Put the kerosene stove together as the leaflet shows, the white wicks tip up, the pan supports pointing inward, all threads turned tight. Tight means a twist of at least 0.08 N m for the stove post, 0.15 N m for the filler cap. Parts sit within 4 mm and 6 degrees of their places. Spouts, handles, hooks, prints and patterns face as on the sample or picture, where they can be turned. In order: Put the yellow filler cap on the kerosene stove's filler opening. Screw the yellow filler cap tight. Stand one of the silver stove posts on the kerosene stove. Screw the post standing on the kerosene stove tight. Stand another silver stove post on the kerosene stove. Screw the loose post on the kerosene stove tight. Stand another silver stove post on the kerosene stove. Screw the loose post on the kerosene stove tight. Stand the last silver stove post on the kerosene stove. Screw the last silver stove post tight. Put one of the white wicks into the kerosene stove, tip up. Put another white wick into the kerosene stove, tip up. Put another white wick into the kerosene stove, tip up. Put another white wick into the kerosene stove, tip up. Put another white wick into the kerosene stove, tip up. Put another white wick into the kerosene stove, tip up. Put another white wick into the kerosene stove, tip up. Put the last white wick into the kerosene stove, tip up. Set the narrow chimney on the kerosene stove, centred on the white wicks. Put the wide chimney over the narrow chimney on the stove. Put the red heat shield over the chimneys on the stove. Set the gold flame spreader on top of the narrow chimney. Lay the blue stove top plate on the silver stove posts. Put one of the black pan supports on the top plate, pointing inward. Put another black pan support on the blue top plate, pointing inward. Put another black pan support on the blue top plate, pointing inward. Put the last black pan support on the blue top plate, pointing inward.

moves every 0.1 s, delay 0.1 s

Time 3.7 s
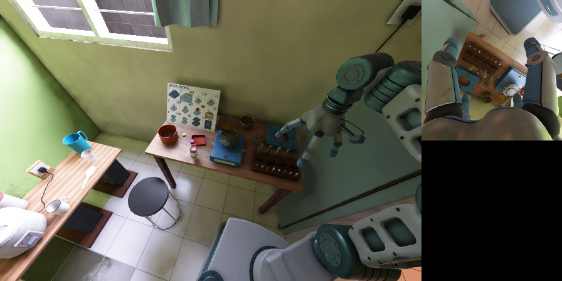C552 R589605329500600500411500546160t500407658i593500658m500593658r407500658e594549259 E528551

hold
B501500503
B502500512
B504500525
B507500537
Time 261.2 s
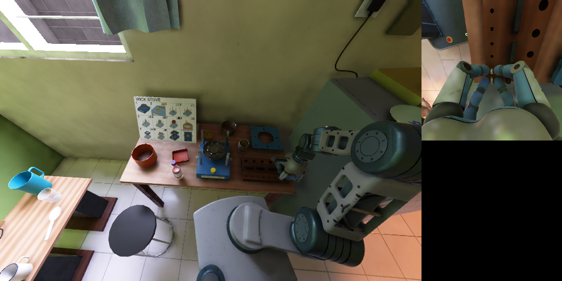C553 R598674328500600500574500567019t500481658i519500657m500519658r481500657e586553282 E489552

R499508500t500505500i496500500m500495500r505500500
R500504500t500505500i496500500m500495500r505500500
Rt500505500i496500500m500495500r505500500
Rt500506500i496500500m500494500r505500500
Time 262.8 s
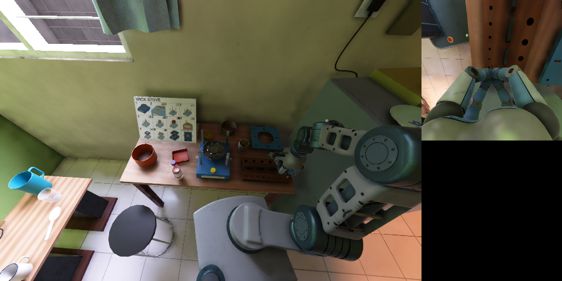C553 R591664331500600500570499571000t500492658i510500657m500511659r491500658e583551278 E489552

R454483522499490500500i478500486m499474483r524500485
R452484523499490500500t500512493i485500491m499481489r517500490
R452485524500489501500t500513492i483500489m499479487r519500488
R452486523500489501500t500512494i485500491m499481489r517500490
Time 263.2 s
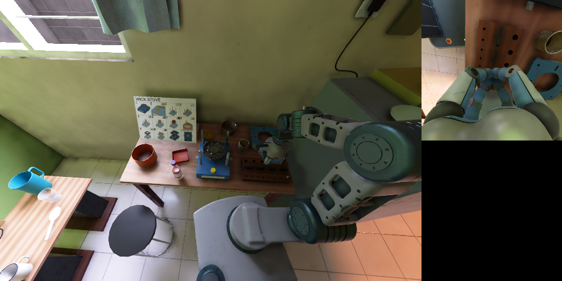C553 R572657340501600500559500581000t500492658i510500657m500511659r491500658e579550281 E489552

R452487523500489501500m499480489
R451488524500489500500m499480489
R451489524500489500500t500512493m499480489e484506524
R451489523500490500500
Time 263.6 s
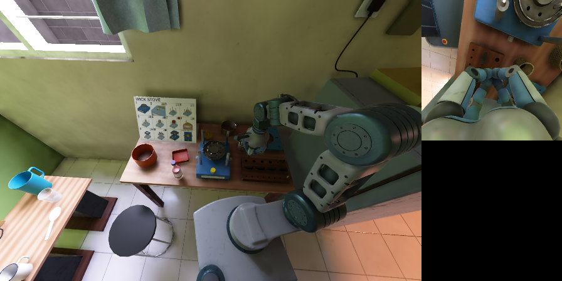C553 R551651349501600500545500589000t500492658i510500657m500511659r491500658e574550290 E489552

R452490522500490501500t500513493i484501491m499479488r518500489
R451492524500489501500t500512494i485501491m499480488r517501490
R453494524500489500500m499480488
R458498521501491500500t500512493i485501491m499480488r517501490
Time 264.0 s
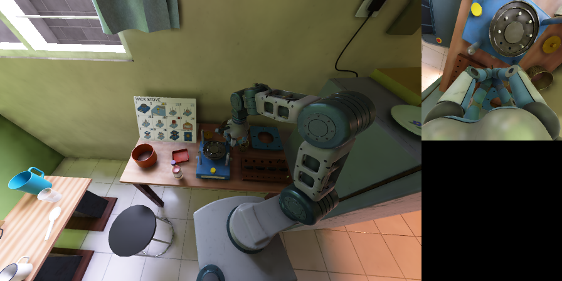C553 R530647359500600499531500595000t500492658i510500657m500511659r491500658e566552301 E489552

R466503516501493501500
R479506510500495501500t500513493i484501491m499479488r518501489
R490508505500497500500i484501490m499479487r518501489
R497508502t500512493i485501491m499480488
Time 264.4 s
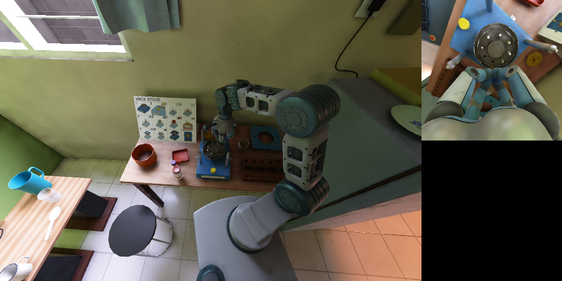C553 R518649365500600499522501598000t500492658i510500657m500511659r491500658e557555311 E489552

R499505500i485501491m499480488r517501490
R500503500i485501491m499480488r517501490
Ri485501491m499480488
Ri485501491m499480488
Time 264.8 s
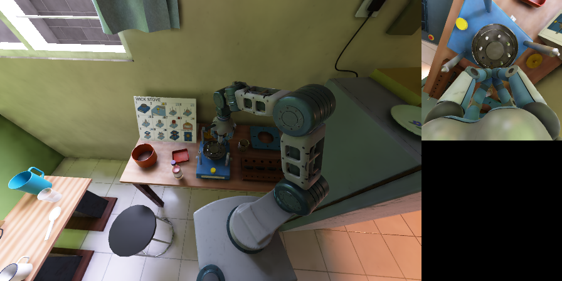C553 R517651365500600500521500598000t500492658i510500657m500511659r491500658e556556312 E489552

Ri485501491m499480488r517501489
Ri485501491m499480488r517501489
Ri485501491m498480488r517501489
Ri485501491m498480488r517501490
R501502500i485501491m498480488r517501490
R502506500i485501492m498480488r517501490
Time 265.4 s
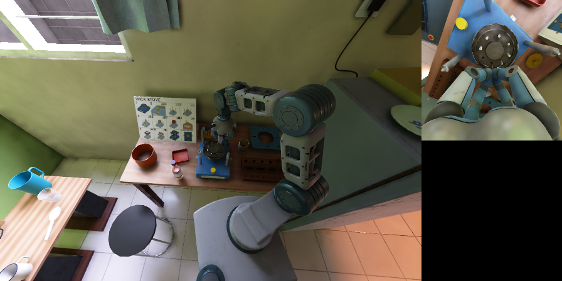C553 R517651365500600500521500598000t500492658i510500657m500511659r491500657e556556312 E489552

R502510500i485501492m498480488r517501490
R500511500i485501492m498480488r517501490
R500511500i485501491m498480488r517501490
R499511500i485501491m498480488r517501490
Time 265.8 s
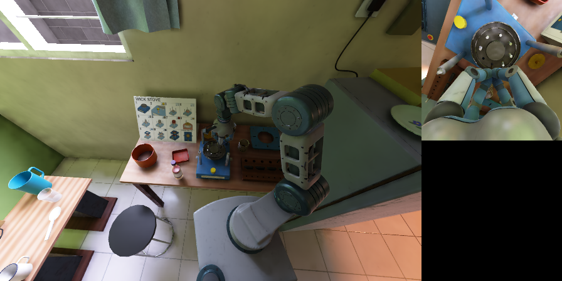C553 R518654365500600500521500598000t500492658i510500658m500511659r491500657e556557313 E489552

R500512500t499512494i485501491m498480488r517501490
R500513499t499512494i485501491m498479488r517501490
R500515499t499513493i483501490m498477486r520501488
R500515499t499515491i481501488m498475484r522501486
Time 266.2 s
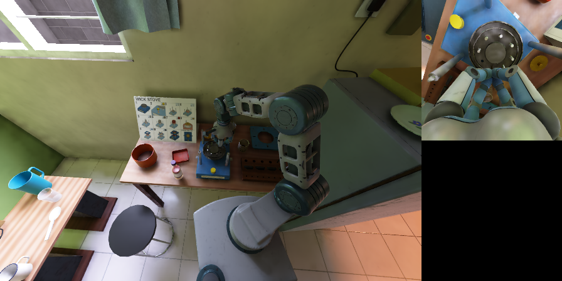C553 R518659365500600500521500598000t500492658i510500657m500511659r491500658e554558315 E489552

R500515500t499516490i479501486m498473482r524501485
R500514500i479501487m498474483r524501485e498508501
R500511499t499516491i479501487m498474483r523501485e498507501
Rt499516491i479501487m498474483r523501485
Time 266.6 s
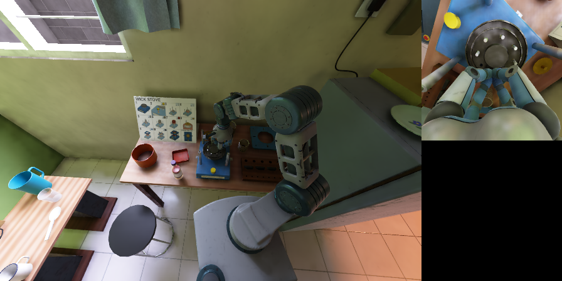C553 R518665365500600500521500598000t500492658i510500657m500510658r491500657e553560316 E489552

Rt499516491i479501487m498474483r523501485
Rt499516491i479501487m498474483r523501485
Rt499516491i479501487m498474483r523501485
Rt499512493i484501490m498480488r518501489
R501503500t500504498i494500497m499493496r506500497
R501502500t500499500i501500500m500501500r499500500
R501501500t500497500i503500500m500503500r497500500
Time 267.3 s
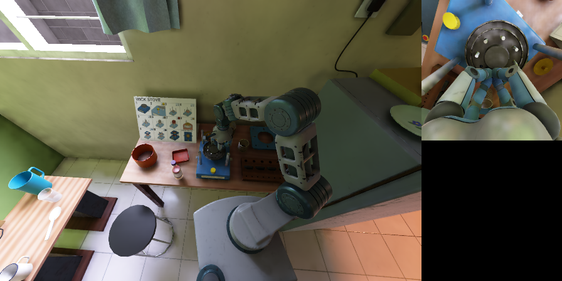C553 R518665365500600500521500598001t500491658i510500657m500511658r490500658e553561316 E489552

R501499500t500495500i505500500m500505500r495500500
R501491500t500487499i513500500m500512499r487500500
R502481500t500489499i515500500m500513499r486500500
R505473498500501500500t500494499i508500500m500508499r492500500
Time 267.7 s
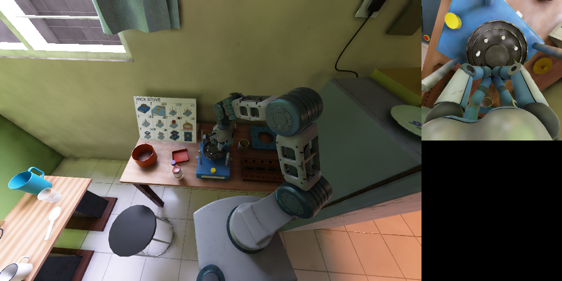C553 R518663365500600500521500598016t500482658i518500657m500518658r483500658e553560315 E489552

R511472495500503500500t500499500i501500500m500501500r499500500
R522479490500504500500t500501500i497500500
R532489486500504500500
R540499482500504500500
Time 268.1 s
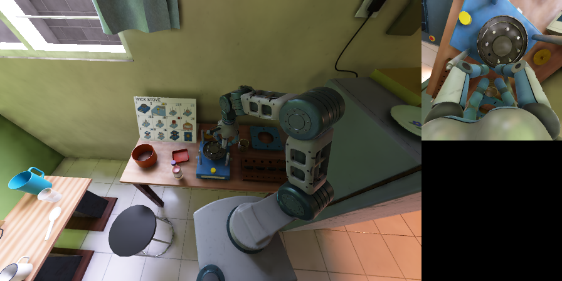C553 R525653362500600500525500597024t500479657i522500657m500522657r479500658e559556309 E489552

R545505480500504500500m500499500
R548508479499505500500
R548508479499505500500
R548508478500505500500
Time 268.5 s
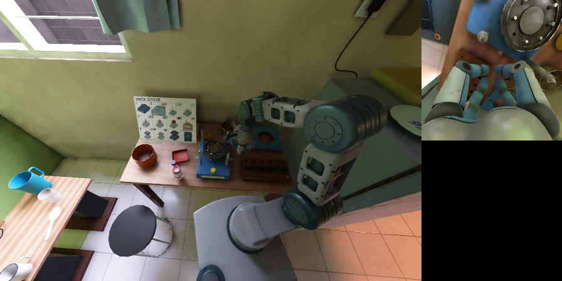C553 R544655354500600500532500595022t500479657i521500657m500521657r479500658e568552299 E489552

R548508478500505499500
R548508478500505499500
R548508479500505500500
R549508479500506500500
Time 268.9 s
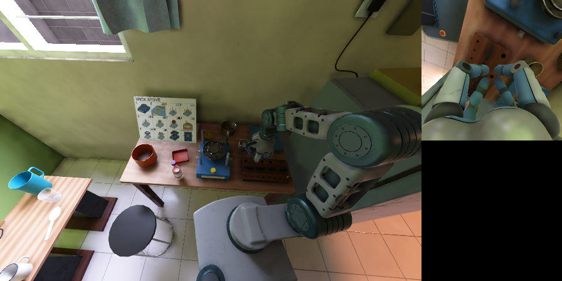C553 R564659344500600500538500592022t500479657i521500657m500521657r479500657e576551289 E489552

R549508479499506499500
R548508479499505499500
R548508479500505500500
R547510478500505500500e512505487
